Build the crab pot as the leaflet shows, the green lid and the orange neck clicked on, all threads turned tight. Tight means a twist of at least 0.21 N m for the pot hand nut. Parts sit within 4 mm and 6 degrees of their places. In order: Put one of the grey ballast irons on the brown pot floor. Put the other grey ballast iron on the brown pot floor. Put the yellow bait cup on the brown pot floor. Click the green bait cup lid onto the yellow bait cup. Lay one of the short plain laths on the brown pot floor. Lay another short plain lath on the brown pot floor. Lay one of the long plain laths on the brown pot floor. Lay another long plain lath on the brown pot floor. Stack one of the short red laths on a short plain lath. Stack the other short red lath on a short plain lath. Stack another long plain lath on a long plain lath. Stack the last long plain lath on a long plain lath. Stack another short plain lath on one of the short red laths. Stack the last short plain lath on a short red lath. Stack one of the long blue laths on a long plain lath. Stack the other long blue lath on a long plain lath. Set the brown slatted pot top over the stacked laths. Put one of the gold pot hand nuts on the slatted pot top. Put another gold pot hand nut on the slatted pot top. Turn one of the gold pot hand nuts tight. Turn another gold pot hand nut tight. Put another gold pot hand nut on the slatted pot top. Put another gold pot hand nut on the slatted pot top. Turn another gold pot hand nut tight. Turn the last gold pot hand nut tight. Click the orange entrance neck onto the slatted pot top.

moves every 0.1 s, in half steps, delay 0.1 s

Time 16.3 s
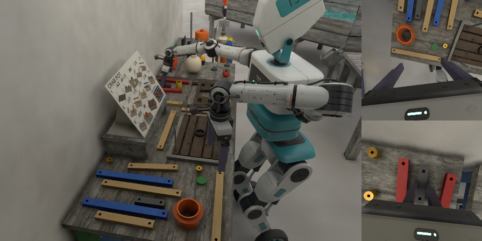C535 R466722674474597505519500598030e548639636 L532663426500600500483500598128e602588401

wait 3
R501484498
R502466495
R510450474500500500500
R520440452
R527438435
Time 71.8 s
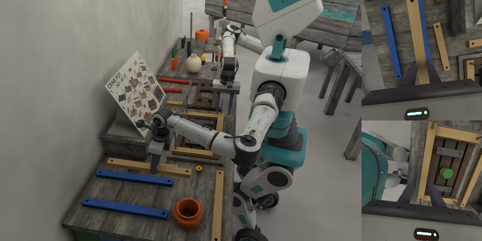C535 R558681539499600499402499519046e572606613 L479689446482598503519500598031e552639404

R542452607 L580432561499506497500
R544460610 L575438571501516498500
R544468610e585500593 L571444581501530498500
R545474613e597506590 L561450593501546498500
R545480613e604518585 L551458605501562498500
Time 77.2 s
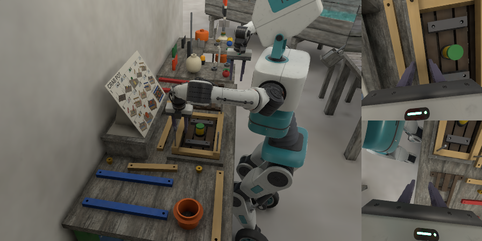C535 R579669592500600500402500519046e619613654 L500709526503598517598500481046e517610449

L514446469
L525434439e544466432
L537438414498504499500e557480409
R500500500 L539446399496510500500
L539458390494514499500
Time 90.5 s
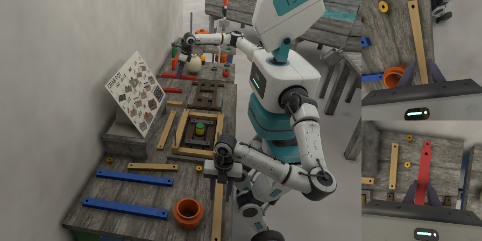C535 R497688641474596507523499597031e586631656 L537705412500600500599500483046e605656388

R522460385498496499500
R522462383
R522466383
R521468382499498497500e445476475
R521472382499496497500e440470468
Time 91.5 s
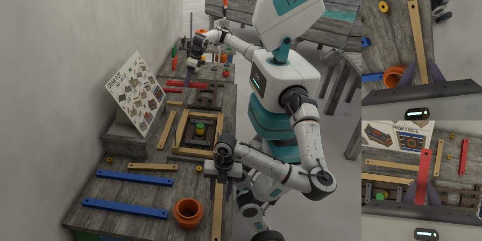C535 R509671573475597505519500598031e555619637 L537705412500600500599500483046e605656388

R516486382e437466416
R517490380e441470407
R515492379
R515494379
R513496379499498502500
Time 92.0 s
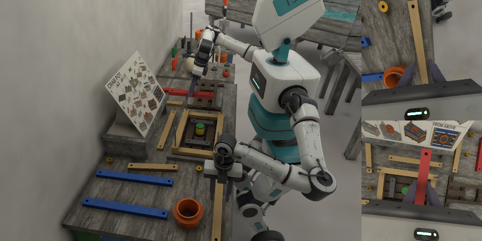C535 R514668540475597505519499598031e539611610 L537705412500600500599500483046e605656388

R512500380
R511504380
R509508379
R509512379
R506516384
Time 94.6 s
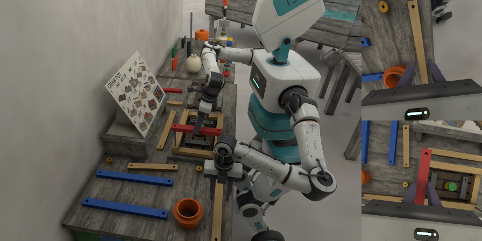C535 R517682488474597505519500598031e536616560 L537705412500600500599500483046e605656388

R500512500
hold
hold
R500518500
R500542500
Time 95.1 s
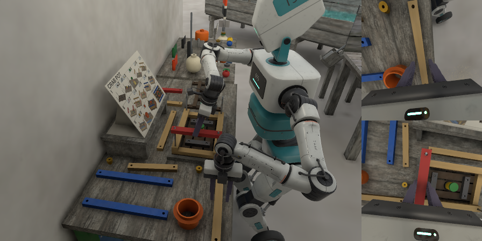C535 R517684488474597505519500598031e535617559 L537705412500600500599500483046e605656388

R500572500
R500592500
R500578500
R500550500500498500515
R501524498
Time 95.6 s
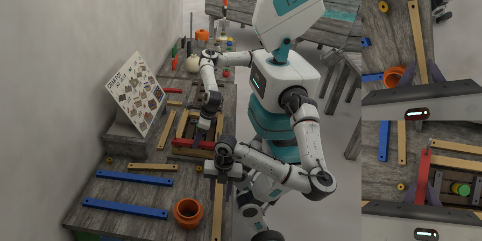C535 R517704488475597505519500598031e534627558 L537705412500600500599500483046e605656388

hold
hold
hold
hold
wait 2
R499482502
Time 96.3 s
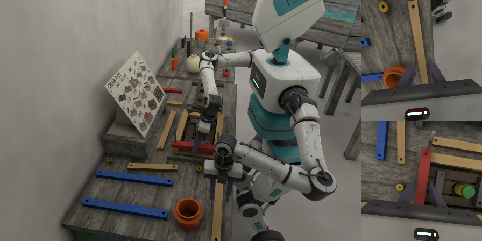C535 R517706488475597505518500598046e534628558 L537705412500600500599500483046e605656388

R499462508
R489442534
R476430564500500500503
R468436589
R465452607
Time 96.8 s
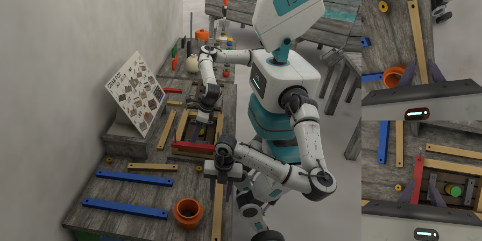C535 R513692498474596505518500598047e532619572 L537705412500600500599500483046e605656388

R462466617
R463476620
R465484620e517492613
R465488620e526492608
R467490621
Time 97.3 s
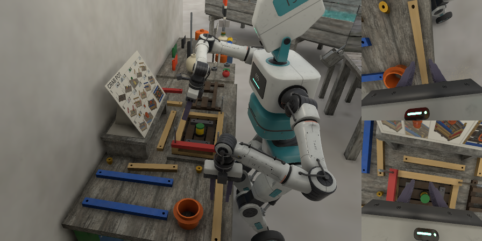C535 R503684530474597504518501598049e536616604 L537705412500600500599500483046e605656388

R466494623
R466498623
R469502622
R469504622
R471506623
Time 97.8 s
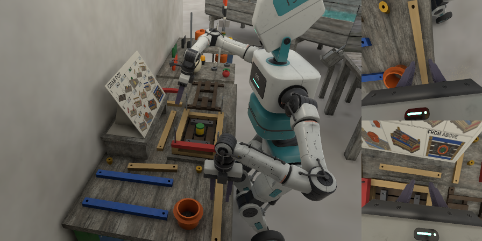C535 R494683568475597504518500598049e548620630 L537705412500600500599500483046e605656388

R471508623e553512562
R469510622e554512555
R469512622e549516546
R471516623500498500500e544516538
R471518623
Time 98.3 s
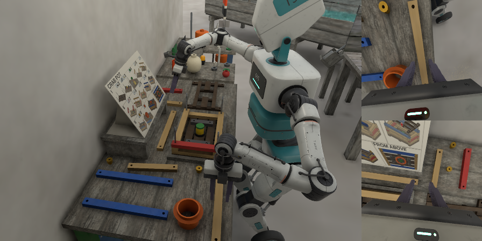C535 R486686598475597504518500598049e563624644 L537705412500600500599500483046e605656388

R471520621502498501500
R472524619502498501500
R472528619502498501500
R472532619502498501500
R473536617502498501500
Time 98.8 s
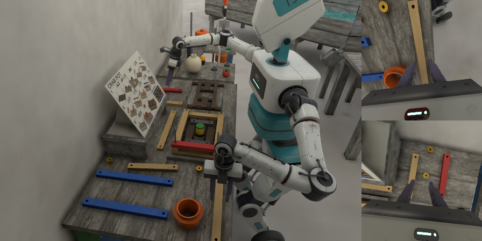C535 R478694635475597504516500599049e568629648 L537705412500600500599500483046e605656388

R475544609502498501500
R475550594502498501500e482510487
R482548560
R490536526
R497520507
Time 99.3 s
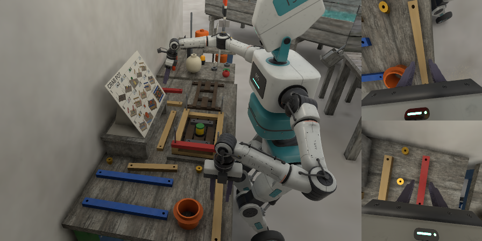C535 R473705656475597504514500599049e564633646 L537705412500600500599500483046e605656388

R497506501
hold
hold
R501514498
R501532498
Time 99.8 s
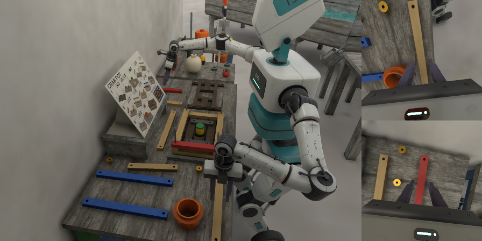C535 R473707657475597504514500599049e564634646 L537705412500600500599500483046e605656388

R500552500
R498562499
R500552500
R500534500499498502500
R500516500
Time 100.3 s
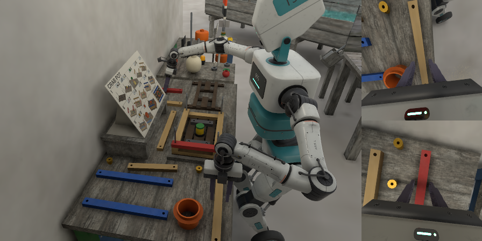C535 R473721657475597504514500599049e563639645 L537705412500600500599500483046e605656388

hold
hold
R500498500500500500468
hold
hold
hold
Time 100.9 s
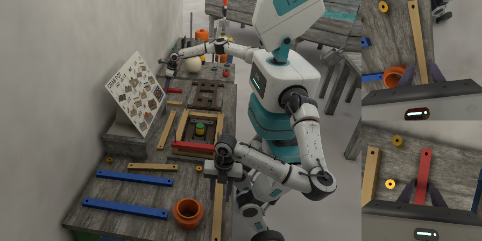C535 R473722656474597503514500599032e563639645 L537705412500600500599500483046e605656388

hold
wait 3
R501484498
R506466492
R520446472
R534432449500502500500
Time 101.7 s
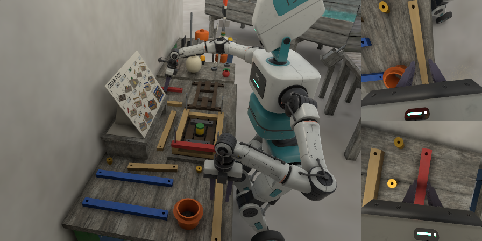C535 R474717655474597504514500599031e566636647 L537705412500600500599500483046e605656388

R545428430
R552432420
R557438414499502497500
R560444411
R561448409499502497500
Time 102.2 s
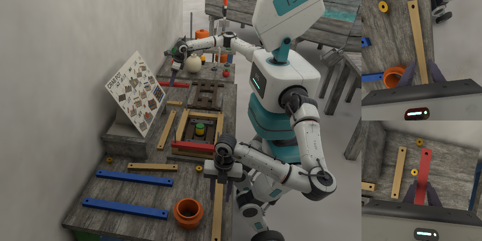C535 R487698634474596505516500599031e578631653 L537705412500600500599500483046e605656388

R561448409498502499500
R562452407498502499500
R562454407499502497500e494480495
R561456405499502497500
R562458403499502497500
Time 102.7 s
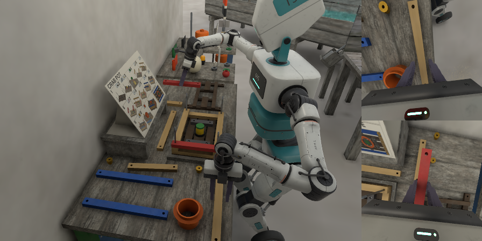C535 R504685609473596505518500598031e579627653 L537705412500600500599500483046e605656388

R563462404
R563464404
R564468402
R564472402e446460460
R563480405e444458455
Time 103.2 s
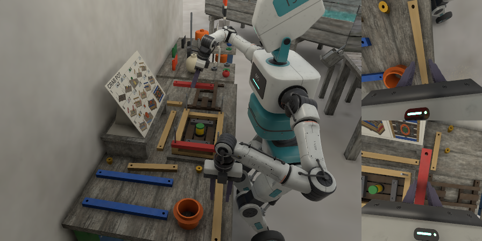C535 R523674580474596505519500598031e567619646 L537705412500600500599500483046e605656388

R557488414e444462448
R540504437e458476461
R523514464
R511512485
hold
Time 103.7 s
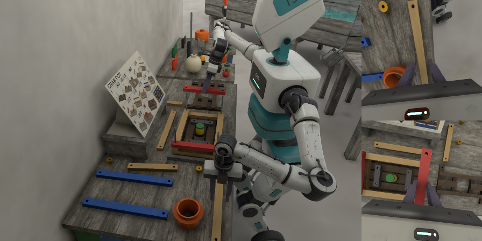C535 R532674567474597505518500598031e558614638 L537705412500600500599500483046e605656388

hold
hold
R498506499
R498514499
R500516500
R500514500
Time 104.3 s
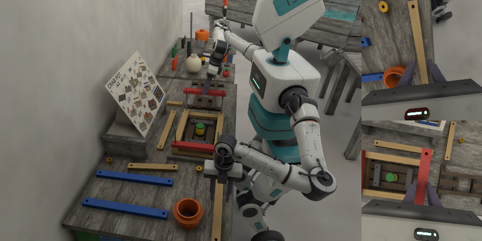C535 R532677566475597505518500598031e557615638 L537705412500600500599500483046e605656388

R502514501
R502514501
R500508500
hold
hold
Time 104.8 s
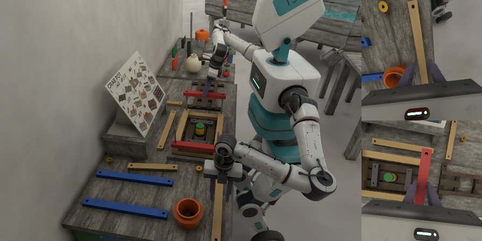C535 R532680566475597505518500598031e557616638 L537705412500600500599500483046e605656388

R500506500
R500514500
R500520500
R500520500
R500512500
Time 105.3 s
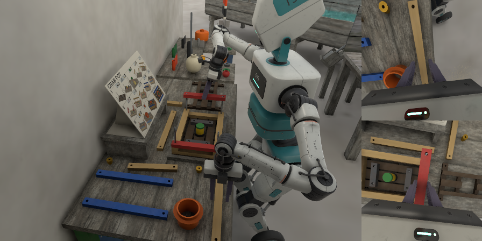C535 R532683566475597505518500598031e556618638 L537705412500600500599500483046e605656388

hold
hold
R500518500 L500518500500500500503e506488496
R500542500 L498538499e510482493
R500572500 L498560499
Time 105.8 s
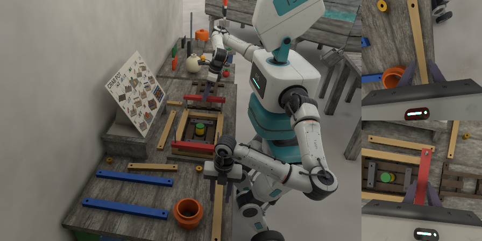C535 R532689566475597505518500598031e556620638 L537709412500600500599500483046e606654387

R500592500 L498572499502498501500
R500578500e492534499 L498562499
R500550500 L500540500
R503522499 L500520500
R500506500
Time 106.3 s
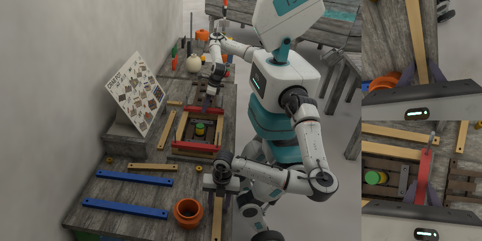C535 R532705566475597505518500598031e554628637 L536723412500600501599500484049e608657388

L500500500
R500502500500502500515 L500498500500502500468
hold
L500500500
hold
hold
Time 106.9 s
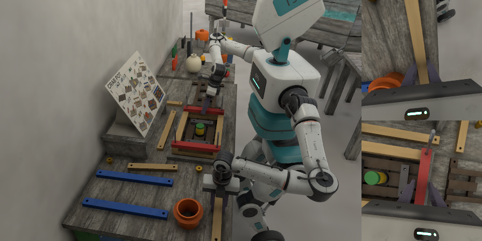C535 R532706566475597505519500598046e554629637 L536723412500600501599500483031e608657388

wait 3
R500482500 L501484503
R496462498501496498500 L504462506
R478438486502478496500 L513434519
R456424471503458493497 L524412535
R435432455509436489500 L531404553500500500500
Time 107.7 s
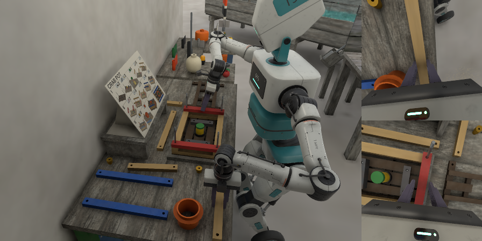C535 R529695564476597503508499600046e553623636 L539712415500600500599500483031e608652386

R418448443514420489500e455468440 L535408569e483472494
R409464439515412491500e451476429 L535416582e466474498
R408478441516410494500e451488423 L536424591e445488506
R408490441519408498500 L531432602e420500516
R407498443519410502500 L524440607e401492525
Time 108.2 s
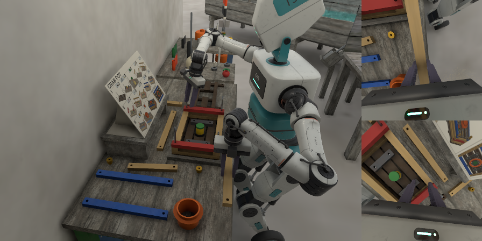C535 R506684549485599502435488575043e540617615 L548689436499600499599501484031e595648387

R414512448516416503500 L518446611503502499500e389476535
R423524456515428507500 L513452616e384460548
R447530472510452507500 L509462620501502498500e383442559
R474530486505474504500e495510487 L504468622e394422568
R491520496e496508498 L498474626e410410578
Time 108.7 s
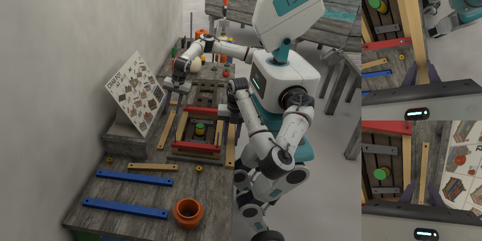C535 R487689536481598504404480519043e534620601 L552675470499600499598500482031e564635402

L495482627e421410587
R499502502499500502500 L491490626503502499500e428432601
L487494626e433462610
R500500500 L488502622e442480612
L489508611e457488604
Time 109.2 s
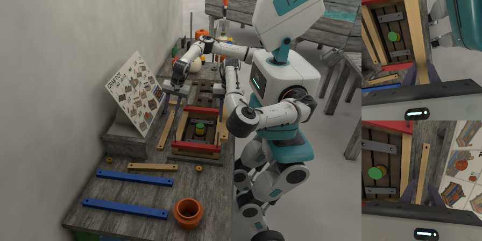C535 R486690537480598504404479518043e534621601 L550672501500600499598500482031e545619431

L491512582
R500500500 L495514550
L498510523
hold
hold
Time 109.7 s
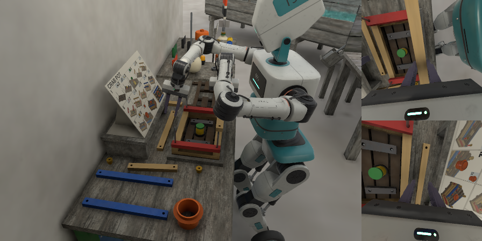C535 R486690536480598504404479518043e534621601 L549675516500600500598500482031e541619442

hold
L498506499502500501500
L498512499
L498514499
L500514500
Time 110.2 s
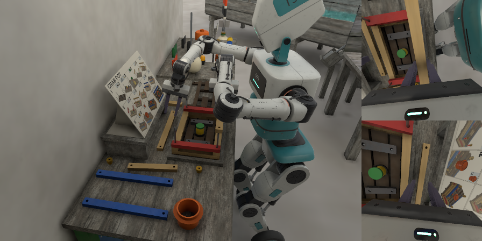C535 R486690536480598504404479518043e534621601 L548677516500600501598501482031e541620441

L500514500
L500514500
L500508500
hold
hold
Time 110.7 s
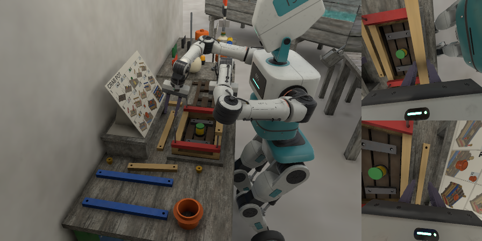C535 R486690536480598504404479518043e534621601 L548680516500600501598501482031e541622441

L500506500
L500514500
L500520500
L500520500
hold
L500502500
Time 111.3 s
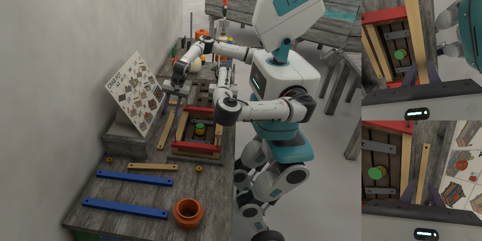C535 R486690536480598504404479518043e534621601 L549685516500600501598500482031e540624441

hold
L500500500500502500500
hold
hold
R497514501 L500514500
R493530501 L500532500
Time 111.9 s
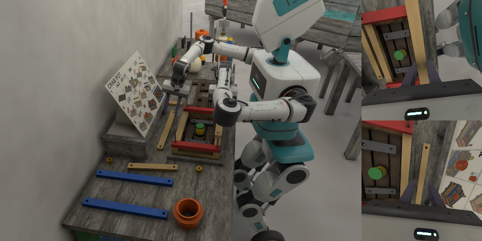C535 R486690536479598504404479518043e534622601 L548685516499600501598501481031e540625441

R488552503 L500556500
R485568504 L499570502
R485576504 L500560500
R483576503 L502538501
R484574502 L500516500
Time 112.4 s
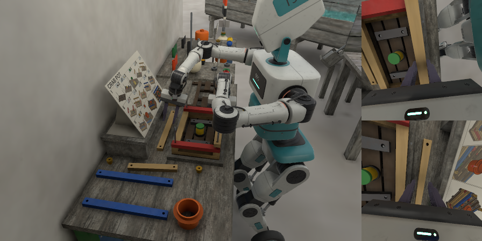C535 R483707537480598504404480518043e532631599 L548700516500600501598500481031e540634441

R486568502 L500504500
R490550502
R495532502
R497514501
R500504500
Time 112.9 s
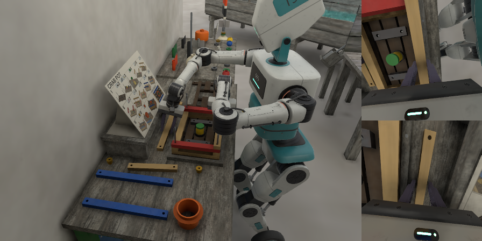C535 R480721538480598504404479518043e532638598 L548701516500600501598500481031e540634441

hold
R500500500500500500474 L500502500500500500515
hold
hold
hold
hold
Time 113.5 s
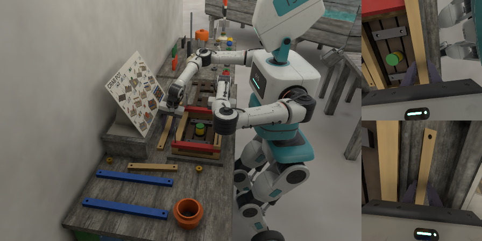C535 R480721538480598504404479518033e532638598 L548701516500600501598500481046e540634441

hold
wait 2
R503482499 L500484500
R508458497 L500462496e502476496
R515422496 L498434481e507460479
R521394497 L493416462500498500500e516454461
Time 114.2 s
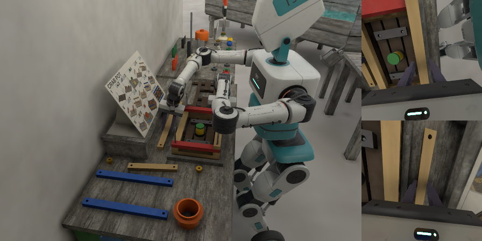C535 R481715538480598504404479518033e532632599 L548695515500600501598500481046e540629439

R527380493 L486414434500494500500e529456436
R531374490 L481424412500488500500
R537376482 L474444398498478499500
R541382472 L468462391498468499500
R552404458 L464478387498468499500
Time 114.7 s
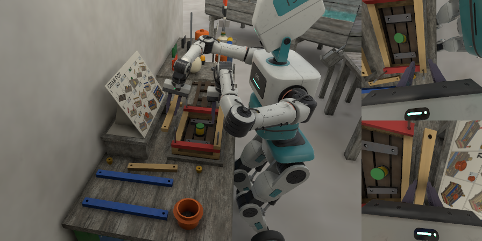C535 R491679533479598503404479518033e535616600 L542675490499600501600501497046e552622416

R556434449 L460494385498472499500
R539482463e501478474 L456514388498482499500
R518520484 L454530393498490499500
R503524497 L459550407
L466562425
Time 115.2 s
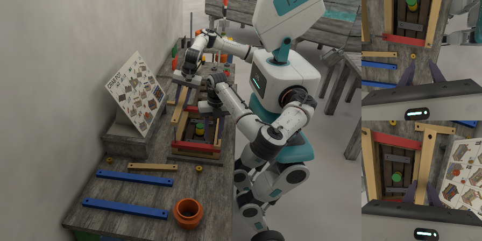C535 R500674526480598504404479518033e535612595 L531678463500600501599500513046e570629398

L480556456e526520481
L492542483e513510491
L496522498e503504497
R500500500
L499500502
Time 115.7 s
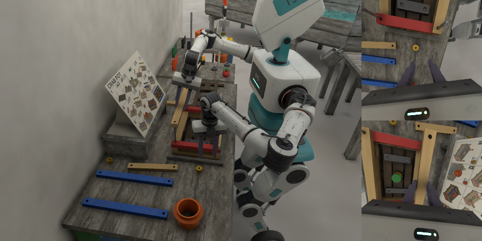C535 R499674526480598504404479518033e535612595 L528689455500600501599500513046e573632396

hold
R500500500
R500506500
R500512500
R500514500
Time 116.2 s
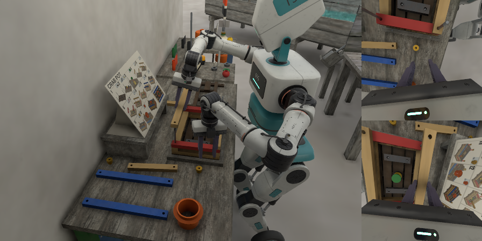C535 R499675526480598504404479518033e534612595 L528689455500600500599500513046e573632396

R500514500
R500514500
R500512500
R499508502
hold
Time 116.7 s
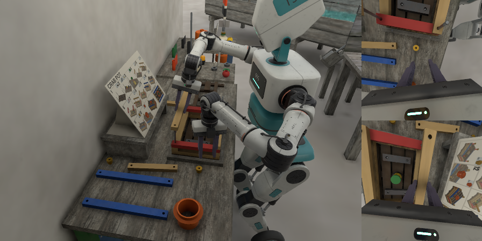C535 R499679526480598504404479518033e534614595 L528689455500600500599500513046e573632396

hold
hold
R503506499
R503514499
R500520500
R500520500
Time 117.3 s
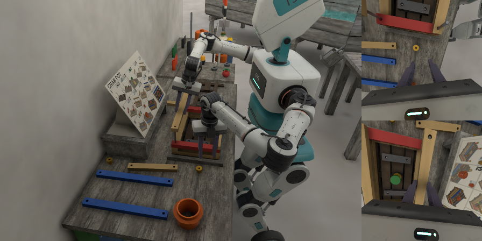C535 R499682526480598504404479518033e534616595 L528689455500600500599500513046e573632396

hold
R500502500
hold
hold
R500514500 L493488501500498500503
R500532500 L480478504500494500500
